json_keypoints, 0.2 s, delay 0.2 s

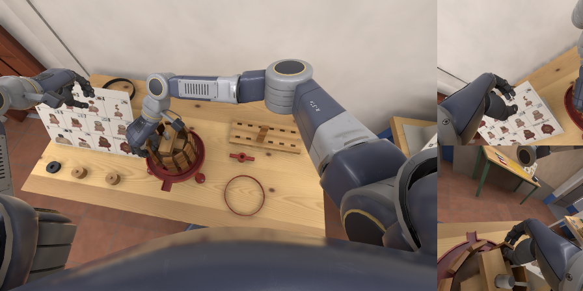R 365 201 214, -7 4 -100, -54 84 7, 11, tips 15 35 124, 23 62 125, 6 61 125, -10 43 56, -22 42 51. L 474 341 358, 17 -4 -98, -96 20 -18, 18, tips 15 -30 125, 24 -63 126, 6 -63 126, -10 -41 66, -22 -39 60. Base. Head -5 65. Camera 94 -3 794, 42 -4 -91, -9 -100 0
{"right": {"points": [372.6, 196.4, 334.1, 373.0, 187.7, 213.4, 356.2, 213.8, 215.5], "thumb": [15.3, 35.3, 123.5], "index": [23.2, 61.7, 125.4], "middle": [5.9, 61.2, 124.7], "ring": [-10.0, 42.8, 55.6], "little": [-22.0, 41.9, 51.1]}, "left": {"points": [453.1, 345.8, 476.0, 455.5, 344.8, 354.6, 492.0, 337.3, 361.2], "thumb": [14.7, -30.2, 124.6], "index": [23.5, -63.0, 125.6], "middle": [6.0, -63.1, 125.5], "ring": [-10.0, -40.5, 66.0], "little": [-21.6, -39.0, 59.6]}, "base": [0.0, 0.0, 0.000], "head": [-0.089, 1.135]}

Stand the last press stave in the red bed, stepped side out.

{"right": {"points": [372.8, 195.9, 344.1, 374.7, 184.9, 223.3, 354.9, 215.7, 225.7], "thumb": [15.2, 31.7, 124.0], "index": [23.3, 63.0, 125.4], "middle": [5.9, 62.9, 125.7], "ring": [-9.9, 40.4, 62.0], "little": [-21.5, 39.6, 55.8]}, "left": {"points": [453.2, 345.8, 476.0, 455.4, 344.9, 354.6, 492.2, 337.4, 361.3], "thumb": [14.8, -30.2, 124.6], "middle": [6.0, -63.2, 125.5], "ring": [-10.0, -40.5, 66.2], "little": [-20.8, -38.9, 58.9]}, "base": [0.0, -0.1, 0.000]}
